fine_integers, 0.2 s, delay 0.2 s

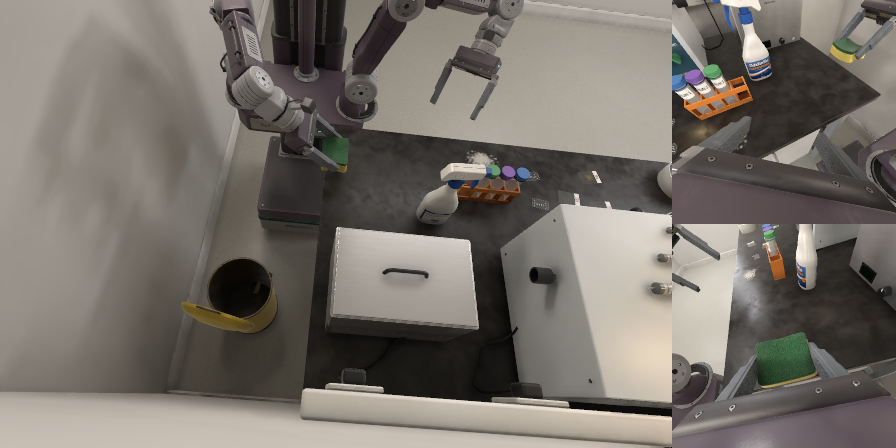R 406 121 977, 0 71 -71, 100 -2 -3, 78. L 231 434 1003, 67 -30 -68, -57 -79 -22, 110. Camera 968 102 1716, -44 4 -90, -7 99 8
40591,12146,97676,-17840,-17254,-7132,7849,23099,43449,100322,26580,-9924,12350,11000

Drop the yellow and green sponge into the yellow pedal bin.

44778,3931,93143,-19826,-15515,-7597,7550,23081,43474,100319,26595,-9927,12343,11000
